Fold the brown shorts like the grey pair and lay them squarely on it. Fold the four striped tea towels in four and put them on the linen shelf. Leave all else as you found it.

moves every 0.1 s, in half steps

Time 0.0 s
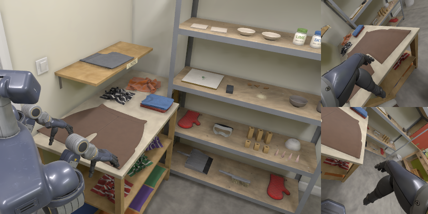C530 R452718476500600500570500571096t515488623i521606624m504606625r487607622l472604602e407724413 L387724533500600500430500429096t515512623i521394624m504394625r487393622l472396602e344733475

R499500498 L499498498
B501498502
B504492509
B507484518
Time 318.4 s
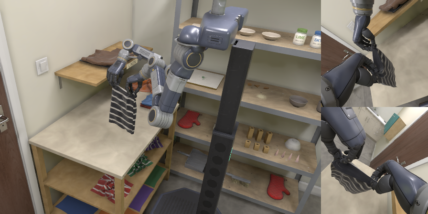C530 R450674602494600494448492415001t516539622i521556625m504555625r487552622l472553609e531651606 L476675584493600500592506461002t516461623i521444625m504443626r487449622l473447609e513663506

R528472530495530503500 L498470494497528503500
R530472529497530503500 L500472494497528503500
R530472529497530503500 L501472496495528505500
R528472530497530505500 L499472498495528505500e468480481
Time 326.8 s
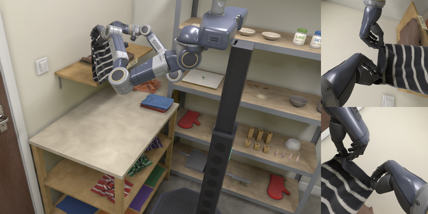C530 R430618650430566527432427500001t515539622i521556625m504555625r487552622l472553609e533653604 L418619622434568532498541409000t516461624i522445625m504445626r487451622l472449609e470625512

R463502516 L463502516
R461504516 L463502516
R463508518 L463508518e491478519
R465510517 L465510517e491480519
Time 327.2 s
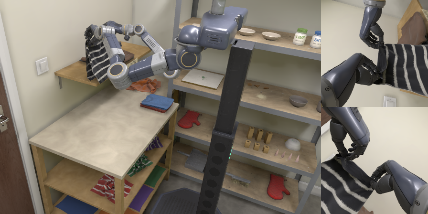C530 R421619654430566527432427500001t515539622i521556625m504555625r487552622l472553609e528649606 L409620626434568532498541409000t516461624i522445625m504445626r487451622l472449609e468621516

R473508513 L472510511
R482508509 L482508509
R493502504501500502500 L493502504
hold
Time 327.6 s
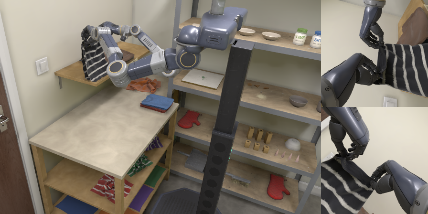C530 R416621656429565528432426500001t515539622i521556625m504555625r487552622l472553609e525647608 L405622628434567532498542409000t516461624i522445625m504445626r487451622l472449609e467619519

hold
hold
hold
hold
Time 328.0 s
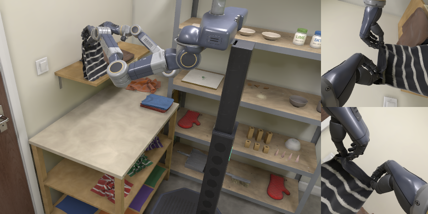C530 R416621656429565528432426500001t515539622i521556625m504555625r487552622l472553609e525647608 L405622627434567532498542409000t516461624i522445625m504445626r487451622l472449609e467620519

hold
hold
hold
hold
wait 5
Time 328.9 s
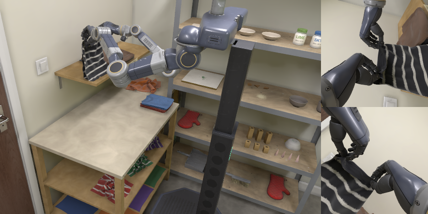C530 R416621656429565528432426500001t515539622i521556625m504555625r487552622l472553609e525647608 L405622628434567532498542409000t516461624i522445625m504445626r487451622l472449609e467620519

R497506503 L497506503
R489512505 L489514505
R480520509 L480522509
R472528511 L472528511
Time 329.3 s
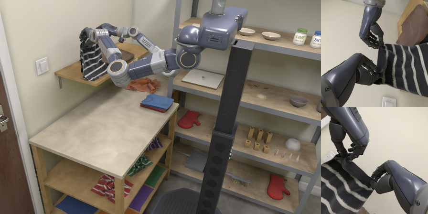C530 R413624657429565528432427500001t515539622i521556625m504555625r487552622l472553609e525647609 L401626629434568532498541409000t516461624i522445625m504445626r487451622l472449609e467620521

R470532512 L470532512
R473530513 L474532513
R473530513 L474530511
R474530511 L476530510
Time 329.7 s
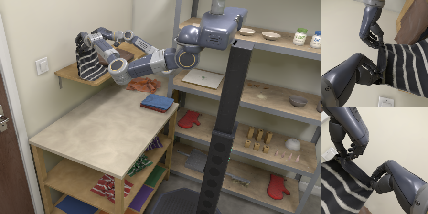C530 R405632660429565528432427500001t515539622i521556625m504555625r487552622l472553609e523646613 L394633632434568532498541409000t516461624i522445625m504445626r487451622l472449609e467620526

R474530511 L476532512
R474532511 L474532511
R474532511 L474532511
R474532511 L476532510
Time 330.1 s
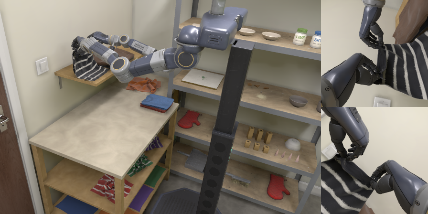C530 R399639663429565528432427500001t515539622i521556625m504555625r487552622l472553609e521644618 L387641635434568533498542409000t516461624i522445625m504445626r487451622l472449609e469621534

R476536510 L478534510
R480538509 L482538509498500501500
R483538506499500498500 L486540508498500499500
R489536505499500496500 L491536504497500497500
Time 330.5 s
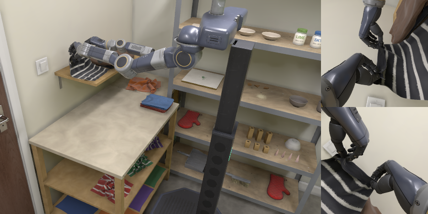C530 R393649665430566527431427500001t515539622i521556625m504555625r487552622l472553609e520642625 L382650637435569532499541409000t516461624i522445625m504445626r487451622l472449609e472621545

R505524497496500493500 L510524497496500493500
R526512487495500487500e494496460 L528512489495500489500
R541506477494500485500e500504444 L541506477495500487500
R549508475494500483500e508510450 L553504472494500485500
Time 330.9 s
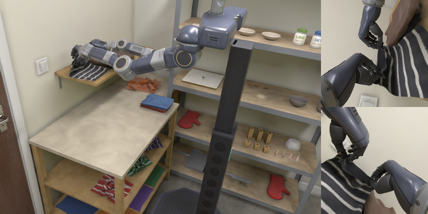C530 R399653663437574524425434503001t515539622i521556625m504555625r487552622l472553609e520642619 L388654635441576529502537407000t516461624i522445625m504445626r487451622l472449609e471622542

R550510479491502482500e506508461 L554508476492504484500e486498456
R545512484491504482500e506502467 L547510482489506482500
R540514487491504482500e503500472 L543510484487506483500
R541516489489504482500e502500477 L542514487487506483500
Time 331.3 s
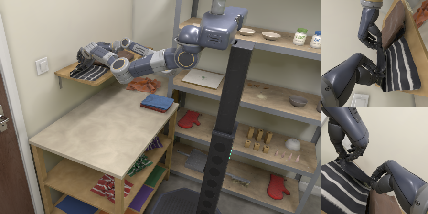C530 R409656659448583520417446510001t515539622i521556625m504555625r487552622l472553609e523645610 L398657630453585524502529404000t516461624i522445625m504446626r487451622l472449609e469622532

R540518487489504482500 L540516485487508481500
R539518484491504480500 L539518484489508480500
R537520484491506480500 L539520484489508480500
R536524486489506480500 L537524484489508480500
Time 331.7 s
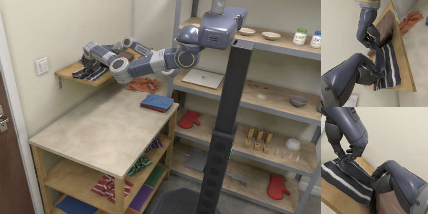C530 R417661655462591515410459517001t515539622i521556625m504555625r487552622l472553609e524645606 L406662627467593519500520402000t516461624i522445625m504446626r487451622l472449609e468621531

R532526488489506480500 L532524488489510482500
R527524491491506482500 L529524490489512482500
R519518493492504486500 L521518494490510486500
R514512496495504489500 L515512496493508489500
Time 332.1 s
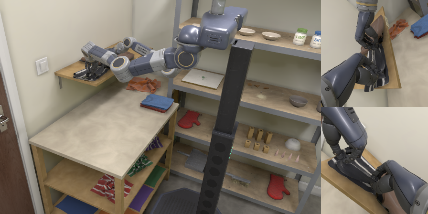C530 R422666653473596510407472523001t515539622i521556625m504555625r487552622l472553609e524645604 L411668625480597514494513401000t516461624i522445625m504446626r487451622l472449609e469620533

R508506498 L509506496
R505500497499500498500
R504498499
hold
hold
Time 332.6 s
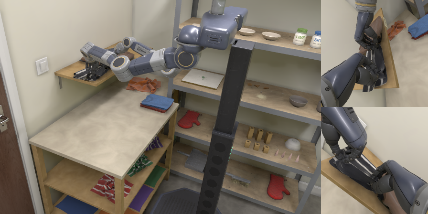C530 R423667653475596509406474524001t515539622i521556625m504555625r487552622l472553609e524645604 L412668624481597513493512401000t516461624i522445625m504446625r487451622l472449609e469620534

L504498501
R502502501 L502502501498500499500
R501510502497502497500 L500508500497502497500
R499516504497504495500 L498510499497502495500
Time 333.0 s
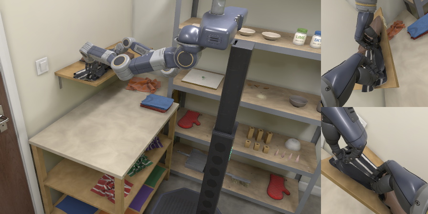C530 R423669653477597508406476525001t515539622i520556625m504555625r487552622l472553609e524644604 L411670624483598512493511401000t516461624i522445625m504446625r487451622l472449609e469619537

R499518504497504495500 L498512501497502495500
R499518502497502495500 L496514501497504497500
R499516504499502496500 L496514501499504496500
R499510504499502496500 L499510498499502496500
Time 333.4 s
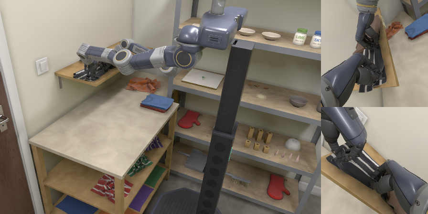C530 R422673654481598507406480527001t515539622i521556625m504555625r487552622l472553609e522643606 L410673625487599511491510401000t516461624i522445625m504446625r487451622l472449609e470616545

hold
hold
R504500499
hold
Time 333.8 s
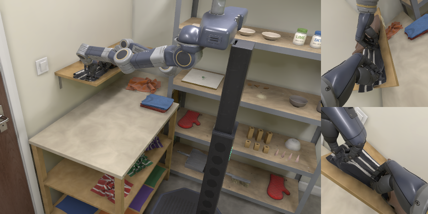C530 R422673654482598507406481527001t515539622i521556625m504555625r487552622l472553609e522643606 L410673625488599511491509401000t516461624i522445625m504446625r487451622l472449609e471615547

hold
Li499507498
Rt501500500i500501500m500503500r500505501l499505501 Lt500496498i499501499m500498499r500494501l499495501
Rt500490502i500510501m500511501r500512500l499512501 Lt499508500i499491500m500489500r500486501l498487501
Rt499483502i500516501m500516501r500516500l500520500 Lt499517500i500484500m500488499r500482500l500481501
Rt499483502m500514501r501512499 L508498498t499519500i500483500m500486500r500482499
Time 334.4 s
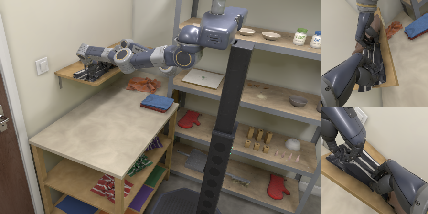C530 R422673654482598507406481527017t516532624i521564626m504564625r487562622l471564610e522643606 L409673625488599510491509401014t516467624i521438625m504438625r487440623l471438610e471615547

Rm500508500r501510500 Lt499512500i500488500m500490500l501491499
Rr500506500l501504499 Li500495500m500493501r500493500l501493499
Li500499500r500497500
Li500501500
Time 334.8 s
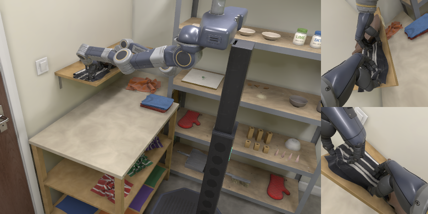C530 R422673654482598507406481527036t515521625i521572626m504572625r487572622l473574609e522643606 L410674625488599510491509401037t515479624i521427625m504428625r487428622l472427609e470616546

Rr500501500 L506496498
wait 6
R504498499
hold
hold
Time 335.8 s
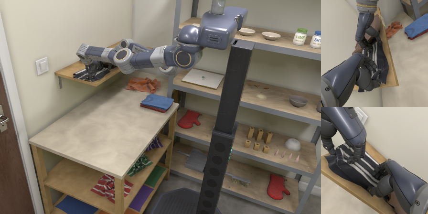C530 R422673654482598507406481527036t515521625i521572626m504572625r487573622l473575609e522643606 L410673625488599510491509401036t515479624i521428625m504428625r487427622l473426609e470615546

R506478498501500504500 L507480496501498502500
R508456498504498507500e497494490 L511462493503496505500
R514442496505494511500e499496488 L515448488506492509500
R520436497505494511500 L518442483507486513500
